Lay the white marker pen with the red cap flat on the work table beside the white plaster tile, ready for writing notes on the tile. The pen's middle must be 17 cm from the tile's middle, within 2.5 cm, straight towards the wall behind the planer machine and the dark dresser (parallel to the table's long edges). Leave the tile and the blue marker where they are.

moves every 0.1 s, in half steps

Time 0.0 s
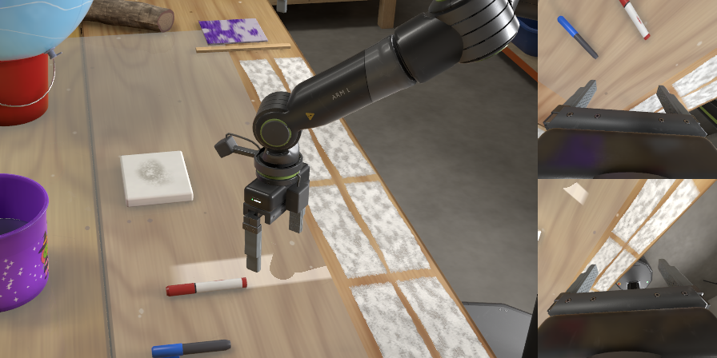C532 R518663700500600500554500584110e586635690 L505691508501600500554500584110e566594503

R504498501 L504496501500500500460
L498500506500494503460
L488508513501486506460
L475516521501476506500
L465520529501470508460
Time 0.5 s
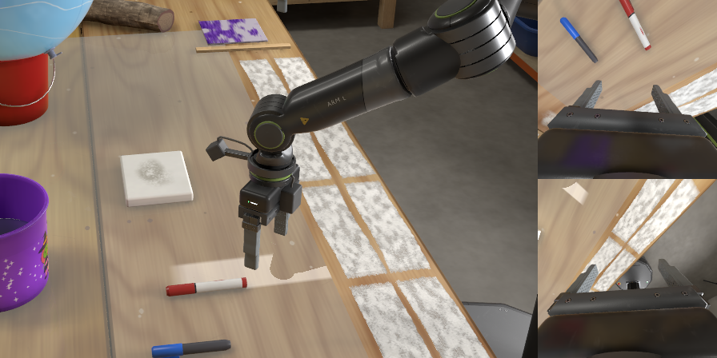C532 R518663700500600500554500584110e586635690 L501694512497600500542501591083e566600504

L459524532500468510460
L459528532500468510468
L458530534503468510500
L459530532503468510500
L461532531500466510500
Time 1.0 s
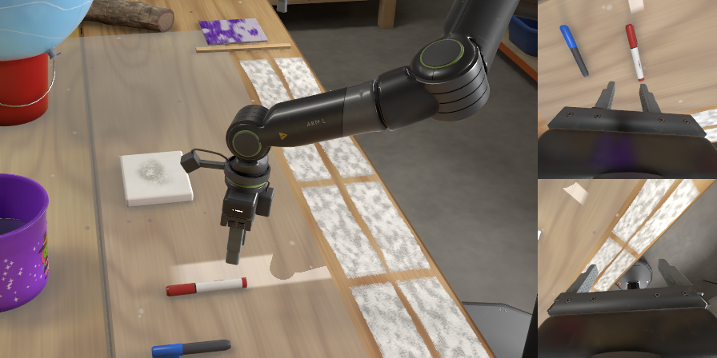C532 R518663700500600500554500584110e586635690 L489702521488599500512502599044e564619510

L463536530500466510500
L469536527502468511500
L475534521502468511500
L481528516501472508500
L489520509500478507500
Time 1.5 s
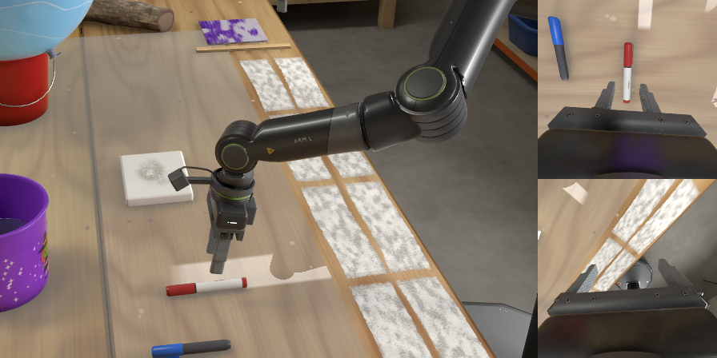C532 R518663700500600500554500584110e586635690 L481712527481598497483500598044e560633520

L495510504499488504500
L500502503
hold
hold
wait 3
L506494499
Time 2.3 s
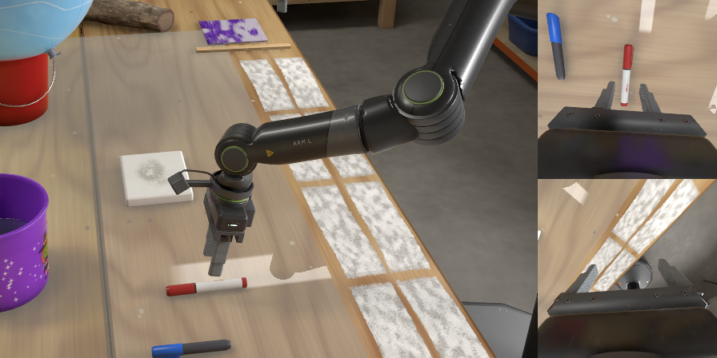C532 R518663700500600500554500584110e586635690 L480713527480598496480500598044e560634521

hold
L504496501
L504498501500498500500
hold
L502500501
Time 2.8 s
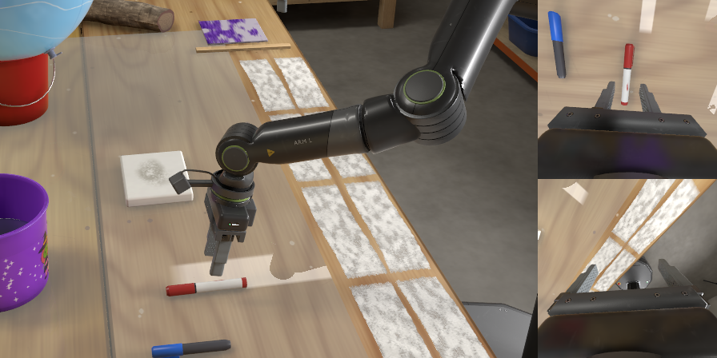C532 R518663700500600500554500584110e586635690 L480713527480598496479500598044e561634521

L498516499
L494532498
L492542497
L492544497
L497532498499498502500
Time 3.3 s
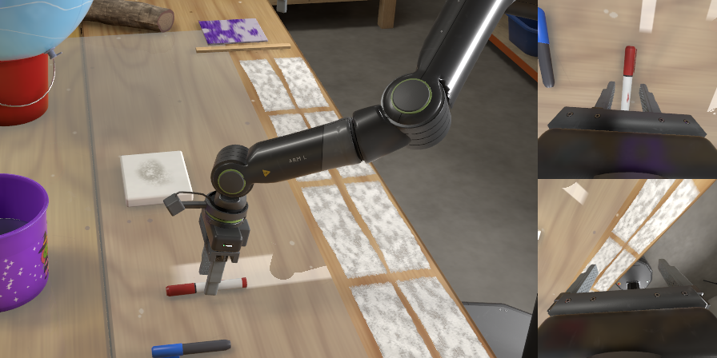C532 R518663700500600500554500584110e586635690 L478723526480598496479500598044e557640528

L500518500499498502460
L500508500499500502460
L503502500500500500460
L503498500500500500460
hold
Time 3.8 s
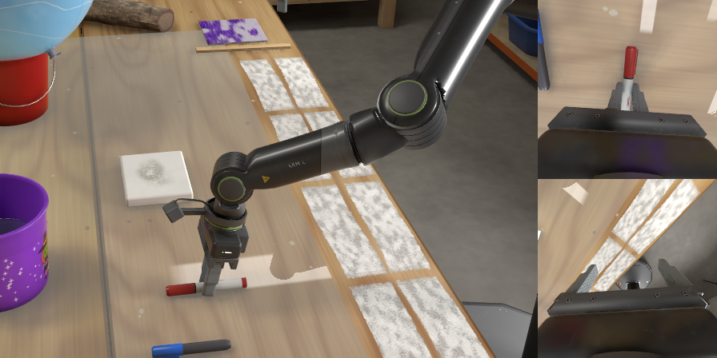C532 R518663700500600500554500584110e586635690 L478726526480598495478500598016e556642530

hold
hold
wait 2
L504478501
L502456504
L498438513
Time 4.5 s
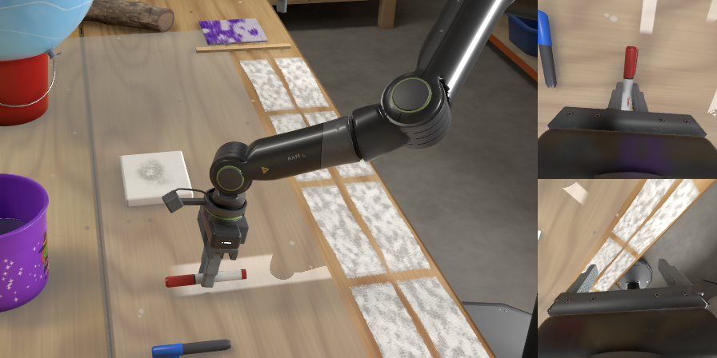C532 R518663700500600500554500584110e586635690 L477720527480598495478500598016e557640527

L490432527
L480444552
L469462574
L463480586
L460492590
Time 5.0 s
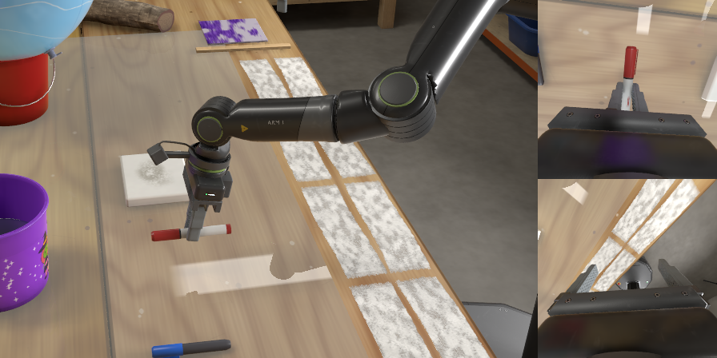C532 R518663701500600500554500584110e586635690 L468709547480598495478500598016e550641534

L460496590
L462498591
L463506589
L465516583
L474530563
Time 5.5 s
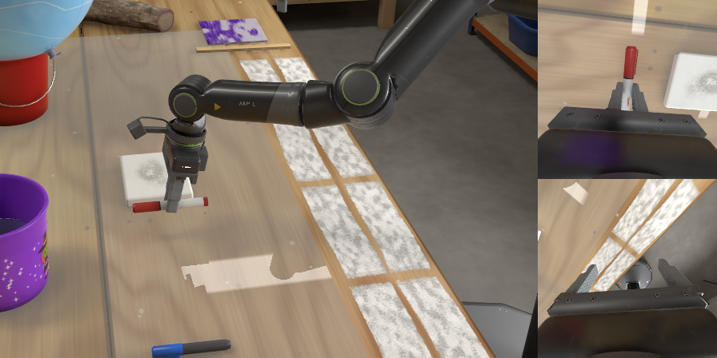C532 R518663700500600500554500584110e586635690 L458712568480598495478500598016e541646552

L486540539
L496538516
L501528506
L504514501
L503500500
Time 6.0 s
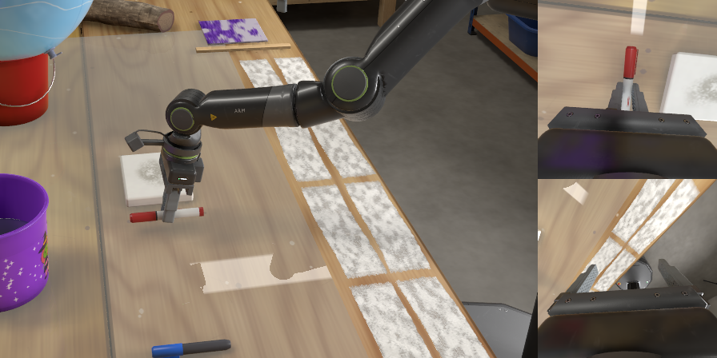C532 R518663700500600500554500584110e586635690 L457721571480598495478500598016e538648561

hold
hold
L504510501
L504524501
L504522501
L504512501500502500500
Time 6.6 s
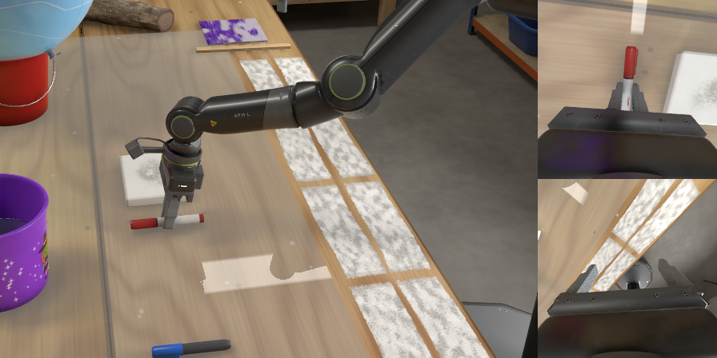C532 R518663700500600500554500584110e586635690 L457725571480598495478500598016e538648564

hold
L504498501
hold
hold
L503496500500500500516
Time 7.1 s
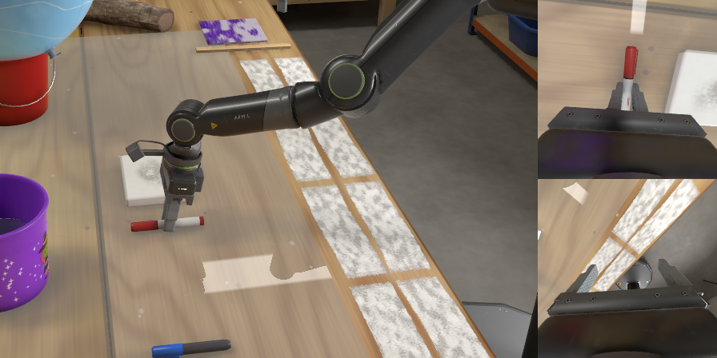C532 R518663700500600500554500584110e586635690 L457726571480598496479500598016e537648564

hold
hold
hold
L504494501500500500540
L506478502500500500540
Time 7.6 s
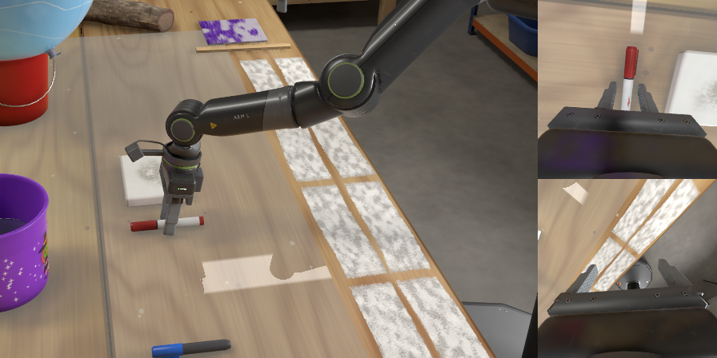C532 R518663700500600500554500584110e586635690 L457725571480598496479500598046e537648564

L509458501500500503540
L510438500500500503540
L513424502500500500538
L512416504
L512420504
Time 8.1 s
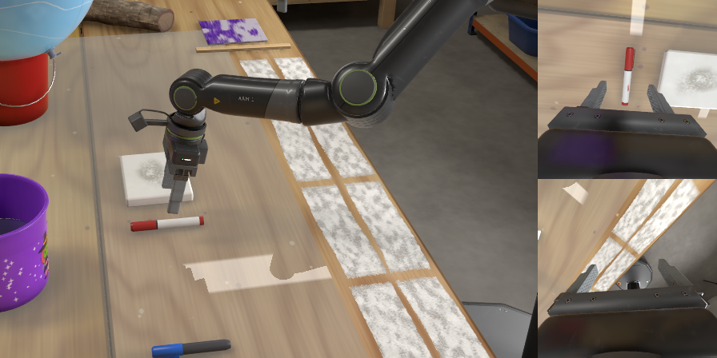C532 R518663700500600500554500584110e586635690 L459709572479598496479500598081e541647554

L509434501
L507452500
L504472501
hold
hold
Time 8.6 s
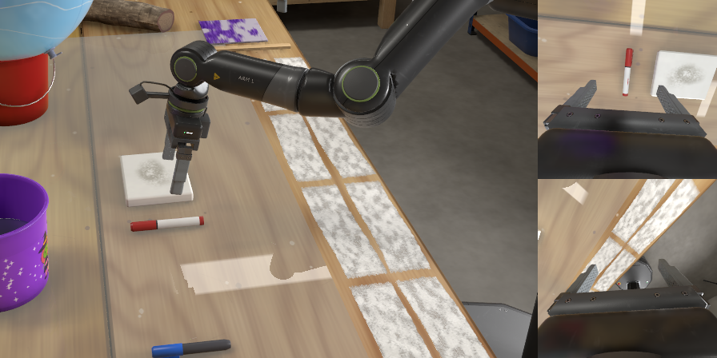C532 R518663700500600500554500584110e586635690 L460698572479598496479500598110e541644549

L504498501
hold
hold
hold
hold
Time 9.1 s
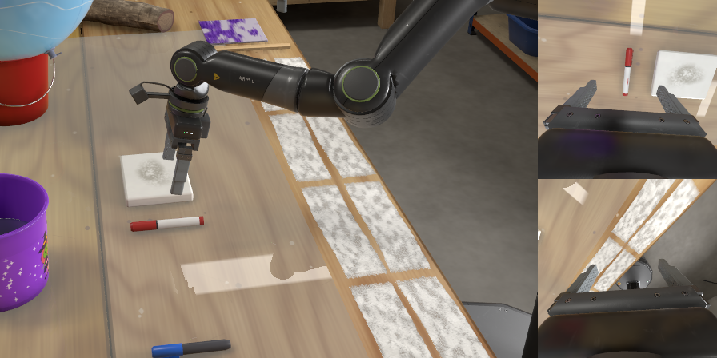C532 R518663700500600500554500584110e586635690 L460698572479598496479500598110e541644549

hold
hold
hold
hold
hold
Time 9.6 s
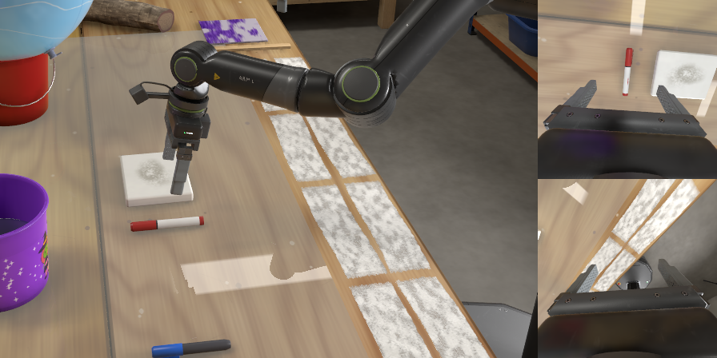C532 R518663700500600500554500584110e586635690 L460698572479598496479500598110e541644549

done
